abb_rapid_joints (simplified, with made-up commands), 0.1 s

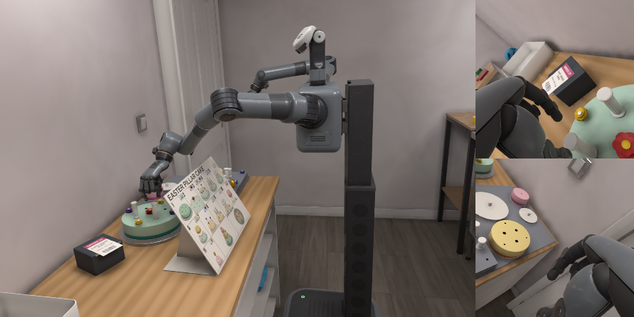R joints 75 127 -77 119 124 -49 -22, 458 -457 322, -1 0 -100, 90 43 -1, 22, tips 17 20 124, 26 73 125, 6 43 75, -13 40 67. L joints 93 60 -114 92 67 -80 126, 649 355 168, -2 10 -99, -33 -94 -9, 21, tips 17 -21 124, 26 -73 125, 6 -43 72, -13 -40 64. Torso joints 732. Base. Camera -22 1496 671, 26 -92 -29, -96 -25 -8
T_ROB_R: MoveAbsJ [75.1,126.8,-76.8,119.1,124.0,-49.4,-22.1], v10, fine, tool0;
T_ROB_R: g_MoveTo 22.1;
T_ROB_R: Set_thumb [16.9,19.5,123.5];
T_ROB_R: Set_index [25.9,72.7,124.6];
T_ROB_R: Set_middle [5.6,43.4,74.5];
T_ROB_R: Set_ring [-13.1,40.4,66.7];
T_ROB_L: MoveAbsJ [92.7,60.3,-114.0,91.7,67.3,-79.7,126.0], v10, fine, tool0;
T_ROB_L: g_MoveTo 21.0;
T_ROB_L: Set_thumb [16.5,-20.7,123.5];
T_ROB_L: Set_index [25.9,-73.2,124.8];
T_ROB_L: Set_middle [5.6,-43.2,72.1];
T_ROB_L: Set_ring [-13.1,-39.6,63.6];
Set_torso [731.6];
Set_base [0.0,0.0,0.0];

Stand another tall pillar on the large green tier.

T_ROB_R: MoveAbsJ [75.1,126.6,-76.8,119.0,123.9,-49.5,-22.0], v20, fine, tool0;
T_ROB_R: g_MoveTo 22.8;
T_ROB_R: Set_thumb [17.2,19.5,123.5];
T_ROB_R: Set_index [26.3,72.7,124.6];
T_ROB_R: Set_middle [5.6,43.7,74.3];
T_ROB_R: Set_ring [-13.3,40.5,66.2];
T_ROB_L: MoveAbsJ [93.7,59.1,-113.6,89.8,70.5,-82.2,127.2], v80, fine, tool0;
T_ROB_L: g_MoveTo 19.2;
T_ROB_L: Set_thumb [16.3,-21.7,123.9];
T_ROB_L: Set_index [25.8,-70.9,124.5];
T_ROB_L: Set_middle [5.6,-44.2,75.1];
T_ROB_L: Set_ring [-13.1,-40.6,66.6];
